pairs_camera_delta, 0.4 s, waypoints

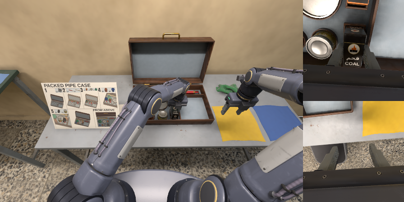R 389 54 670, 0 62 79, 100 0 0, 65. L 150 58 876, 0 62 79, 100 -1 1, 40. Base. Head 0 52. Camera 800, 0 -62 -79

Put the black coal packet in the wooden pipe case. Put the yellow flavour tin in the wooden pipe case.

R: position x=+0 y=+0 z=+0 | L: position x=+0 y=+2 z=+3 grip=-3 | base forward=+0 left=+0 turn_left=+0.0
